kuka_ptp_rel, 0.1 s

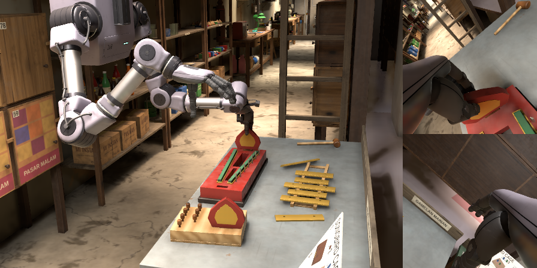R joints 11 27 132 23 -80 11, 522 -326 439, 36 1 -93, 92 14 36, 96, tips 15 -12 123, 26 105 124, 5 106 125, -16 106 122, -40 102 103. L joints 11 7 80 -29 -89 86, 464 424 149, 0 -2 -100, -5 -100 2, 11, tips 15 -32 124, 21 -58 125, 5 -57 125, -12 -43 56, -28 -41 51. Torso joints 638. Base. Camera 863 -1512 728, -29 91 -29, 96 29 -3

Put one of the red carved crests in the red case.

L: PTP_REL {A1 -0.01, A2 -0.03, A3 -0.38, A4 -0.04, A5 0.33, A6 0.20}
L: GRIP(0.0)
